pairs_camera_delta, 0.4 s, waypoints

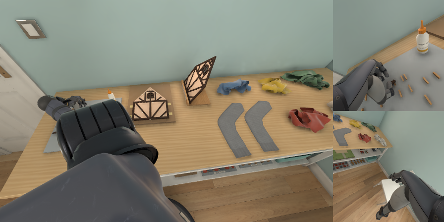R 505 400 -16, 0 64 77, 82 -44 37, 96, tips 15 -12 123, 21 106 124, 4 106 125, -13 107 122, -28 104 102. L -496 -10 827, 19 56 80, 14 79 -59, 5, tips 17 -33 106, 18 -62 108, 7 -43 74, -10 -41 66, -21 -39 59. Base. Head 55 50. Camera 653, 0 -64 -77

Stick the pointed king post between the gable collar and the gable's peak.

R: position x=+0 y=+0 z=+0 | L: position x=+2 y=+11 z=+9 rotation rx=-0.4 ry=+0.0 rz=+0.2 grip=-1 thumb thumb_x=+0 thumb_y=+1 thumb_z=+0 index index_x=+0 index_y=+0 index_z=+0 middle middle_x=+0 middle_y=+0 middle_z=+0 ring ring_x=+0 ring_y=+0 ring_z=+0 little little_x=+0 little_y=+0 little_z=+0 | base forward=+0 left=+0 turn_left=+0.0 | head pan=-0.1 tilt=+0.0
